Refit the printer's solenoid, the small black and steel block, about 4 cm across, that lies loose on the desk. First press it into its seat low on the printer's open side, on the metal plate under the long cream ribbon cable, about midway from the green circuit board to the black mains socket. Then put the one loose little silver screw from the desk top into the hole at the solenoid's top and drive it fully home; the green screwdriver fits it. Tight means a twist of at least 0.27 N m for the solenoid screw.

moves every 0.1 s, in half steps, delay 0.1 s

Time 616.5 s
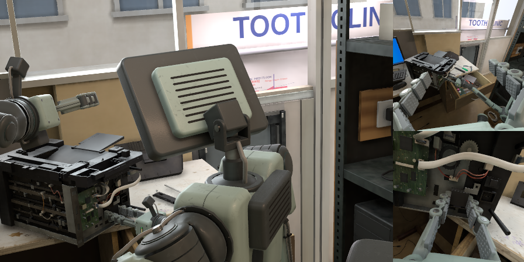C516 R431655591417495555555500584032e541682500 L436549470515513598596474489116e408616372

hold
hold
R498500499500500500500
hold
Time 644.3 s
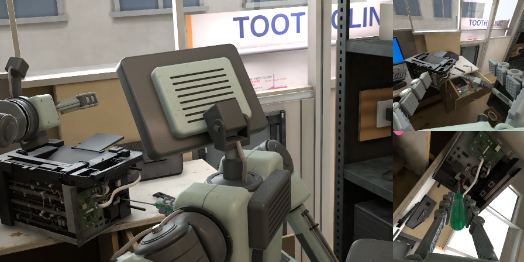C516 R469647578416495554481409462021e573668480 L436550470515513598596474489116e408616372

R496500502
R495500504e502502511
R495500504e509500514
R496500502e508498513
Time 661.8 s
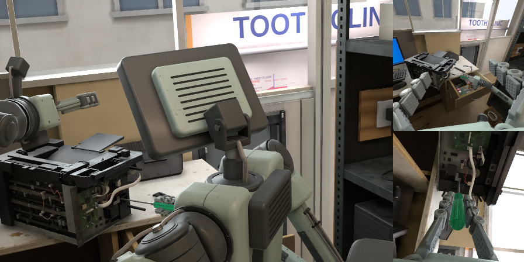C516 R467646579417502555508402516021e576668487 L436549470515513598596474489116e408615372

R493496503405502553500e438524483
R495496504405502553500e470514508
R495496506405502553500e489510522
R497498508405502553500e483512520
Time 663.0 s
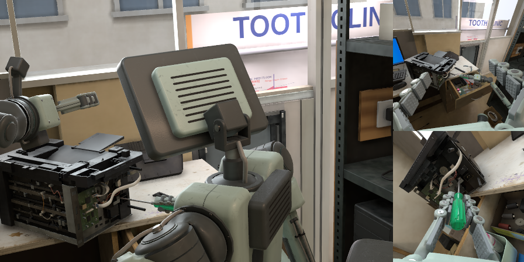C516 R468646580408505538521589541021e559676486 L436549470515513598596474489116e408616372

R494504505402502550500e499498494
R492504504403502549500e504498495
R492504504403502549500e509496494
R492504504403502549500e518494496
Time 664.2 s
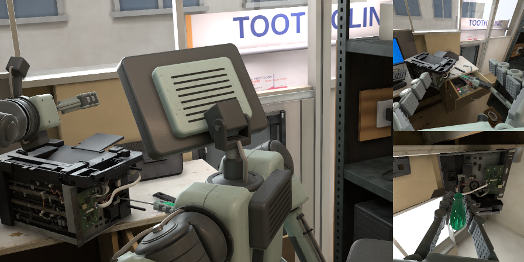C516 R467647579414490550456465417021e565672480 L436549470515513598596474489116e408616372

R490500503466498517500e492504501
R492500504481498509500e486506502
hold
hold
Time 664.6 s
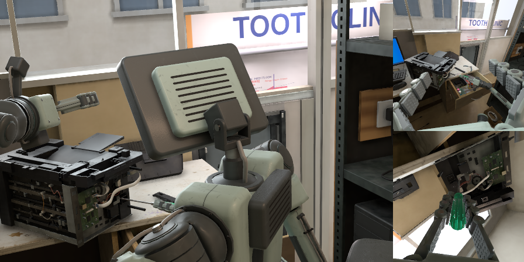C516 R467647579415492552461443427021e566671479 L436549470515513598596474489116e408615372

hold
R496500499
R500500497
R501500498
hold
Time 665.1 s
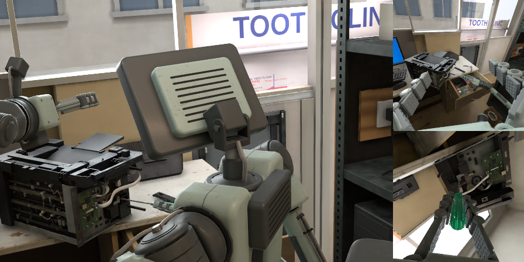C516 R467647579415492552462443428021e566671478 L436550470515513598596474489116e408615372

R499502502
R496502502
R496500502
R492500504
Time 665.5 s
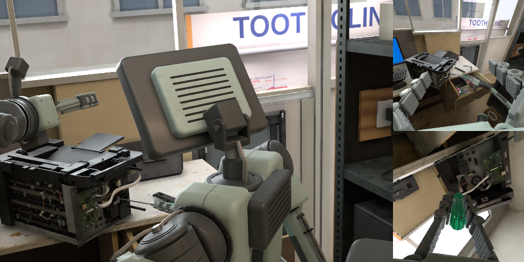C516 R467647579415492552462443427021e566671479 L436549470515513598596474489116e408616372

hold
hold
R497500500
R504500498504500501500
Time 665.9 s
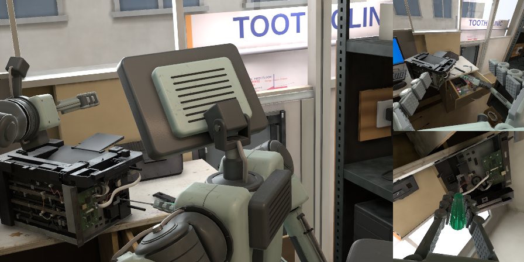C516 R467647579415492551462443427021e566671479 L436549470515513598596474489116e408616372

R504500498523500489500
R503500500545500476500
R502500501568500463500
R500500503586500453500
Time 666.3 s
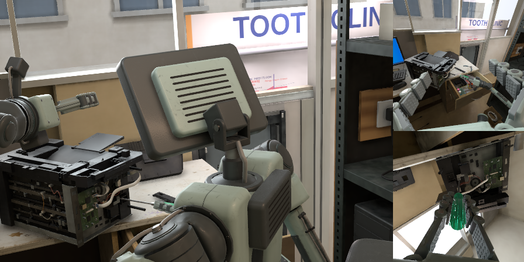C516 R468647579414490550457460419021e569670481 L436549470515513598596474489116e408616372

R500500503592500451500
R502500501595500450500
R503498502595500450500
R502498504593500449500
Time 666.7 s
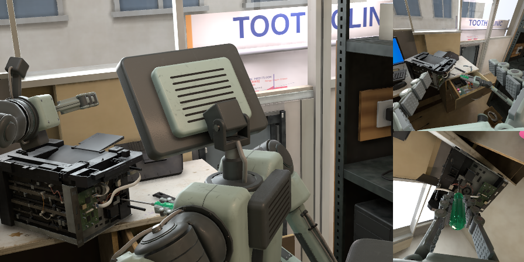C516 R468647579410490543457537418021e573670486 L436550470515513598596474489116e408616372

R500498503593500449500
R500496500594500452500
R500498500595500450500
R500498500595502450500
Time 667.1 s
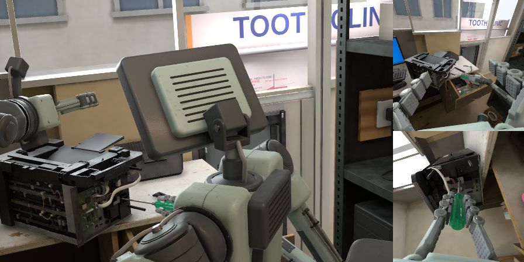C516 R468646580407497538484593468021e577668493 L436550470515513598596474489116e408616372

R500496500592500451500
R501496498592500451500
R500498500595500450500
R497498498595500450500e527480524
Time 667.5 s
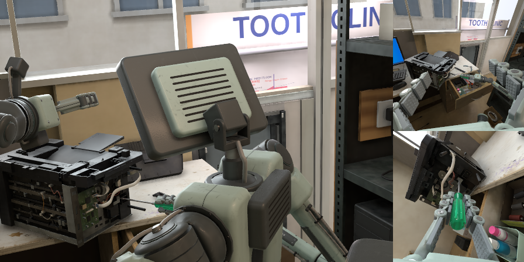C516 R468646580408505539522590539021e583665498 L436550470515513598596474489116e408616372

R498498496593500449500
R500498497592500451500
R500500497592500451500e518486513
R500500497592500451500
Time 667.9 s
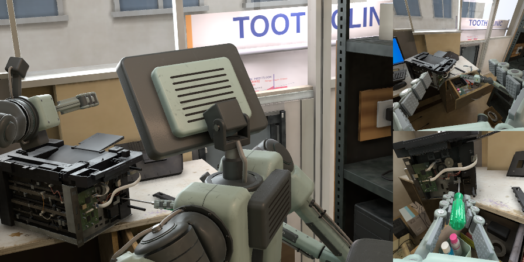C516 R468646579411510545546527585021e588661502 L436549470515513598596474489116e408616372

R500500497592500451500e493506485
R498500499593500449500e476518465
R498500499593500449500e475518462
R500502497593498449500e483512468
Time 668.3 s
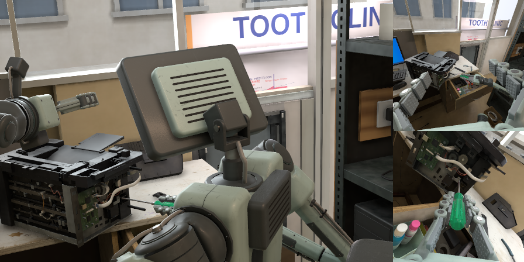C516 R468646579415508552541448575021e587662499 L436549470515513598596474489116e408615372

R498504499593498449500e489506475
R498502499593500449500e496500485
R500502500595500450500e506496495
R502504501592500451500e514492505
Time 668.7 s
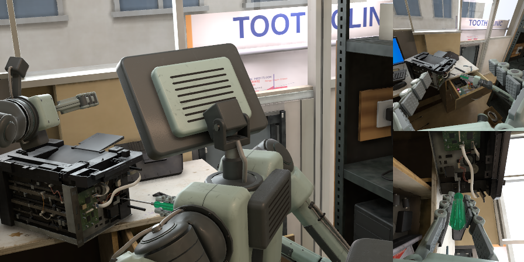C516 R467646579417502556510402517021e584664494 L436549470515513598596474489116e408615372

R500502500582500455500e515490513
R500502500568500463500
R502502501551500473500e514490515
R500502500533500482500
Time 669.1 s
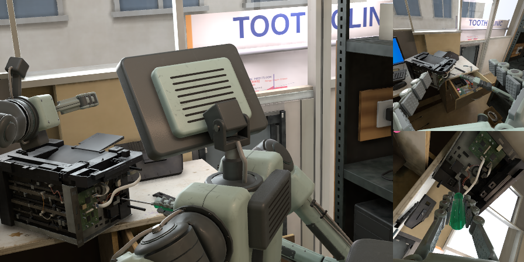C516 R467647579416494554477413456021e588661497 L436550470515513598596474489116e408616372

R500500500517500490500
hold
hold
R499498502
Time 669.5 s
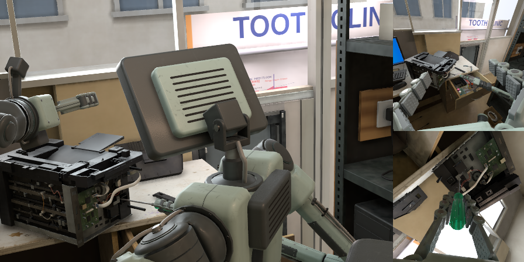C516 R468647579416493553470424443021e589660498 L436549470515513598596474489116e408615372

R498498503500502500500
R496498502
R494498501496500502500
R495498504476500512500
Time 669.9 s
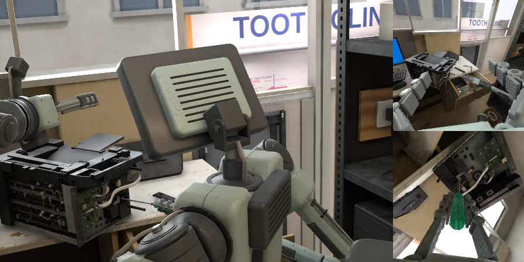C516 R467647579416493554470423444021e588662497 L436549470515513598596474489116e408616372

R495498504455500524500
R495500504433500538500
R493500503413500548500
R493498503407502551500
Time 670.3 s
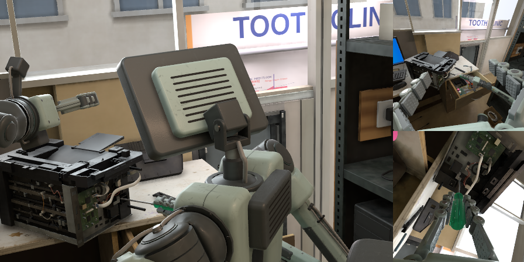C516 R467647579417498555489403480021e583665492 L436549470515513598596474489116e408615372

R492498501405502553500
R493498503407502554500e426526469
R493496503407502554500e463516500
R494496505405502553500e483512517
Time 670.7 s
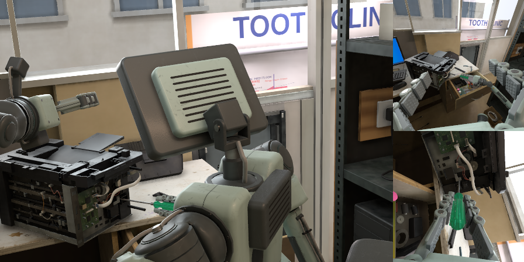C516 R467646579416507554526417550021e564672480 L436549470515513598596474489116e408615372

R495494506405502553500e483512520
R495496506406502555500e485510521
R495498506406502555500e476512512
R495498506407502554500e476510510
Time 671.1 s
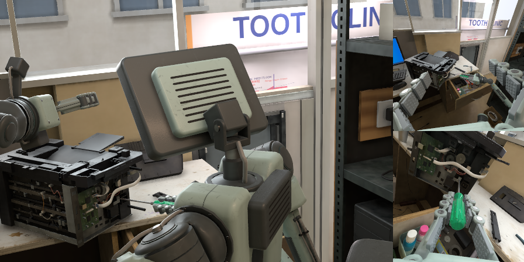C516 R467646579413511548546485588021e562674485 L436549470515513598596474489116e408616372

R495500506405504553500e478508506
R495500506405504553500e474508501
R495500506405504553500e483506503
R495502506404504551500e486504499
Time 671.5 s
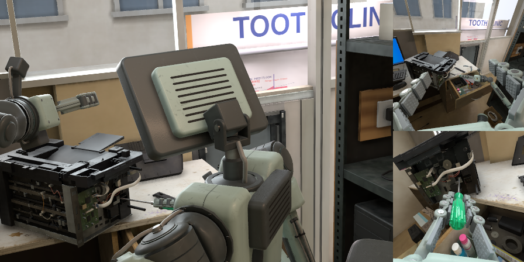C516 R467646580409509540536563569021e559676486 L436549470515513598596474489116e408615372

R495502506404502551500e494502498
R496502505405502553500e495500494
R496502502405502550500e501498491
R496502502405502550500e510494493
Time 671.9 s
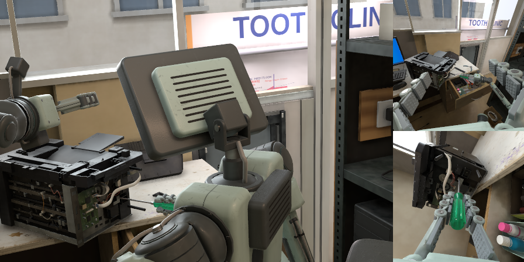C516 R467646580407501537503600505021e558676486 L436549470515513598596474489116e408616372

R496504502405502550500e508494489
R494502501404502551500e516494492
R494502501404502551500e509494487
R493502503407500551500e516492494
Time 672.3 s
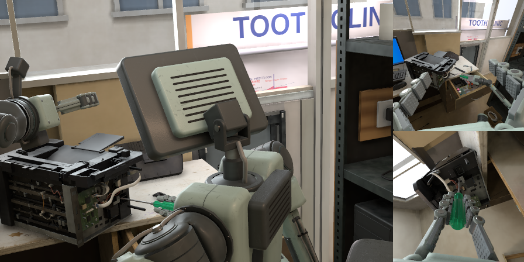C516 R467647580409493540467572439021e561674484 L436549470515513598596474489116e408616372

R493502503405500550500
R494500501404500551500e517492497
R494500501408500549500
R494500501417500544500e504496495
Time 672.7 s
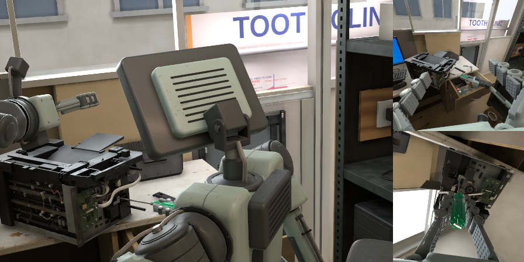C516 R467647580412489547453498412021e564672481 L436549470515513598596474489116e408616372

R494500501432500537500e509496501
R493500503450500528500e500500500
R495500504466500520500e499502502
R495500504483500510500
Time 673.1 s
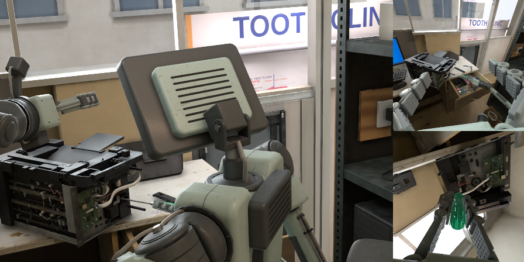C516 R467647579415491552460447425021e566671479 L436549470515513598596474489116e408616372

R495500504495500504500
hold
hold
hold
hold
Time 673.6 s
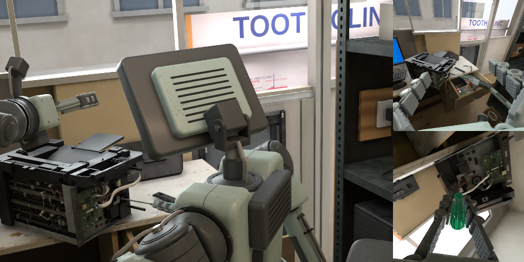C516 R467647579415491552462442428021e566671479 L436549470515513598596474489116e408615372

hold
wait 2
R500500500
R505500496504500498500
R507500497523500489500
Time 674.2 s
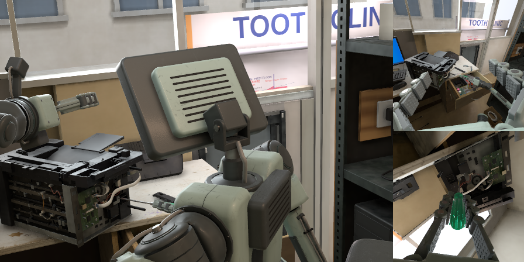C516 R467647579415491552462443427021e566671479 L436550470515513598596474489116e408615372

R504500501545500476500
R502502501568500463500
R502500501587500454500
R500500503593500449500
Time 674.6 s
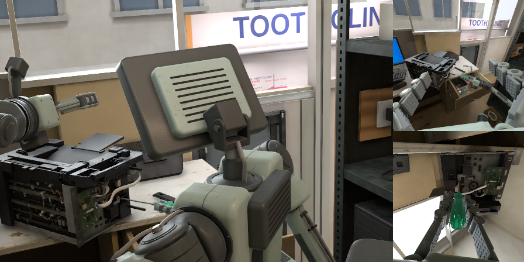C516 R468647579413490549455476414021e572670483 L436550470515513598596474489116e408616372

R502500504595502447500
R502498501595500450500
R502498501595500450500
R500498503592502451500
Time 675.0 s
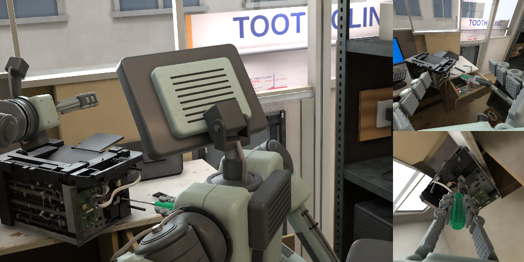C516 R468647580409491541461555426021e575669488 L436550470515513598596474489116e408616372

R500498500593500449500
R500496500593500449500
R502496501595500450500
R500498500595500450500
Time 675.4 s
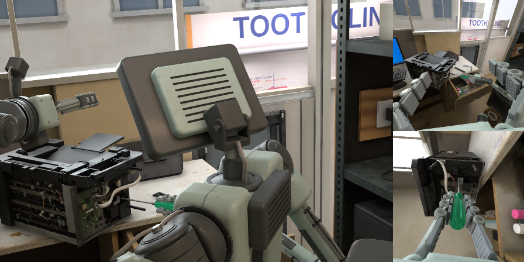C516 R468646580407500538498600495021e579667495 L436549470515513598596474489116e408616372

R500498500593500449500
R498496499592500451500
R500498497592500451500
R500500497593500449500
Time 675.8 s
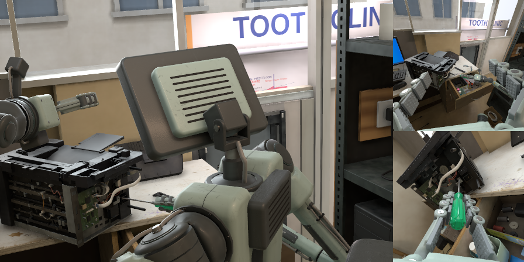C516 R468646580408507540530578555021e585664500 L436550470515513598596474489116e408616372

R500498497595500450500e522482518
R500498497592500451500
R498498496592498451500
R497500498592498451500e495502489
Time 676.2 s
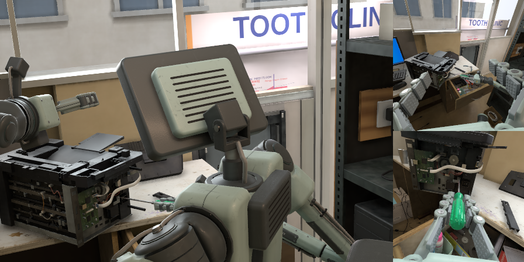C516 R468645579413510548548497588021e589661503 L436549470515513598596474489116e408616372

R498502499592500451500e476518465
R500502497593500449500e473520459
R500502497593500449500e479514465
R498502499595500450500e487508473
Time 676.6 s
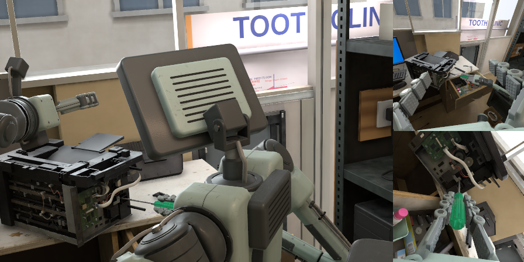C516 R468646579416508553534432564021e586663498 L436550470515513598596474489116e408616372

R500502500593500449500e496502482
R500502500593500449500e505496494
R500504500592500451500e512490504
R500504500582500455500e516490512
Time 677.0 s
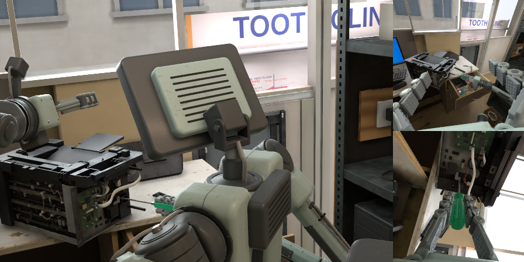C516 R467646579417498556495401490021e584664494 L436549470515513598596474489116e408615372

R502502501568500463500e516490516
R502500501550500472500
R500500500533500482500
R500500500517500490500
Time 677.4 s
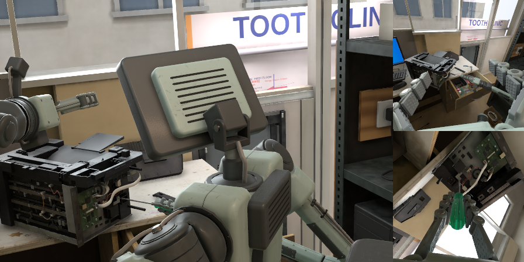C516 R468647579416494554473418449021e588661497 L436550470515513598596474489116e408616372

hold
R500500500
hold
hold
R497500500
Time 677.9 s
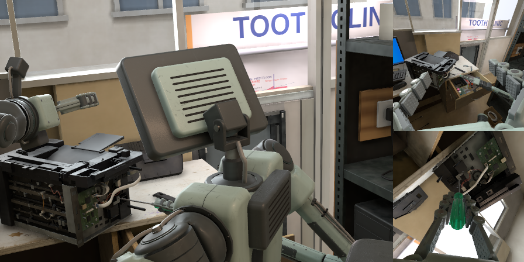C516 R468647579416493554470423443021e589661498 L436550470515513598596474489116e408615372

R496500502
R496500502
R496500502498500503500e487508493
R496500502479500512500e478514482
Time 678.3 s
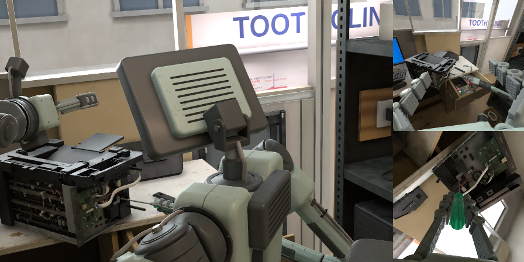C516 R467647579416493554470423444021e588661498 L436549470515513598596474489116e408616372

R496498502458500521500
R496498502435500535500
R496498502418502545500
R496498502412502547500e411542436
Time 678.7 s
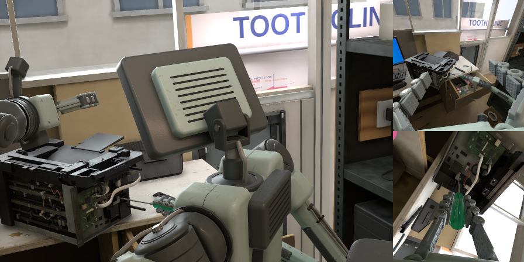C516 R467646579417497555488403478021e582665492 L436549470515513598596474489116e408615372

R496498502412502547500
R495498504421502544500e429524466
R493498503434502536500e466512493
R495500504452502529500e490506507
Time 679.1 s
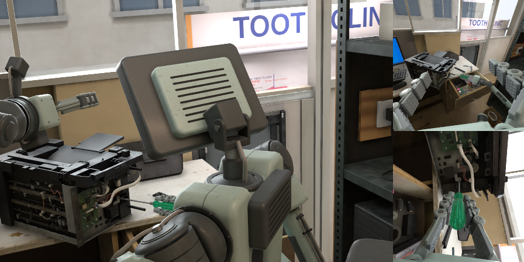C516 R467646579417505555517407534021e565672481 L436549470515513598596474489116e408615372

R495500504469500519500
R495498504483500510500
hold
R495500504
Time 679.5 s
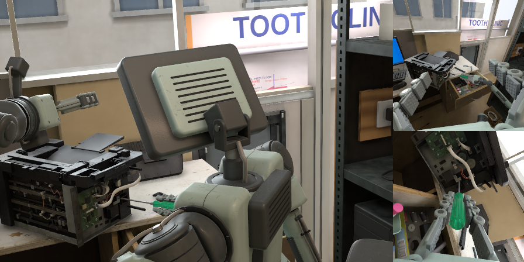C516 R467646579416507554530424557021e563673481 L436549470515513598596474489116e408615372

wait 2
R491500506
R488500506
R484500508
R482500512498500503500
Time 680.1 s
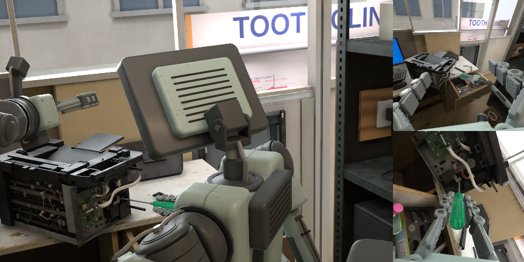C516 R467646579416507553530423557021e563673482 L437549470515513598596474489116e408615372

R482500512482500512500e479512515
R482500512462500522500e480512518
R482500512441502534500e478514521
R482500512425502542500e467516518
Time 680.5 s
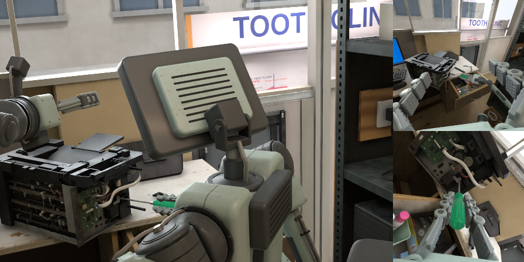C516 R467646579415509551537441572021e562674483 L437549470515513598596474489116e408615372

R481500513420502546500e472514522
R481500513417502546500e466516517
R483500513417502546500e467516515
R482502512417502546500e471512513
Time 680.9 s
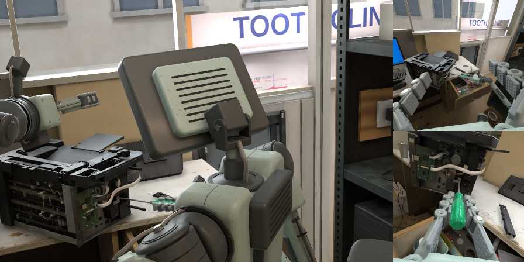C516 R467645580412511545546507588021e560675486 L437549470515513598596474489116e408616372

R482502512416502548500e469512509
R482502512417502546500e479508512
R482502512428502539500e477508508
R482502512439502533500e481506509
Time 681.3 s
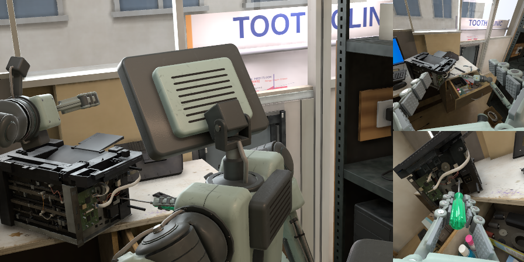C516 R467646580408507540533571563021e558676487 L437549470515513598596474489116e408616372

R480502510455502524500e499504512
R481502509470502518500e496504509
R481502509486502509500
R481500509495502504500
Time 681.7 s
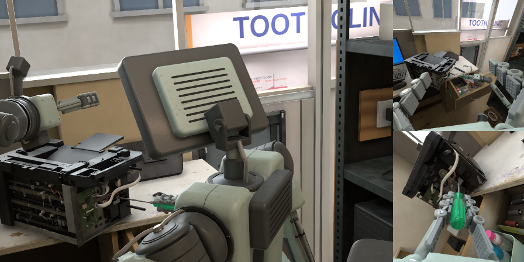C516 R467646581408504538520590538021e558676487 L437549470515513598596474489116e408616372

hold
hold
R480502510481500513500
R480504510458502524500e485506507
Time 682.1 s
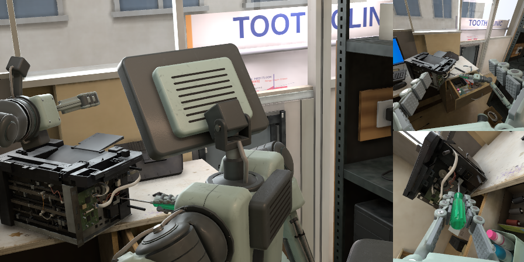C516 R467646581408504538519592535021e558676487 L437549470515513598596474489116e408615372

R480502510450502528500e497502508
R480502510450502528500e486504505
R480502510450502528500e491504506
R480502508450502528500e500502507
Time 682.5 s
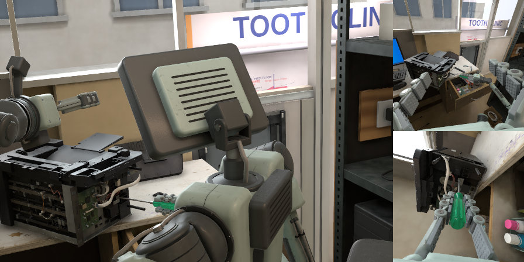C516 R467646581408500538499600499021e558676486 L437549470515513598596474489116e408615372

R481502509450500528500
R481502509454500526500e489504505
R480502508471500516500e496504509
R481500506
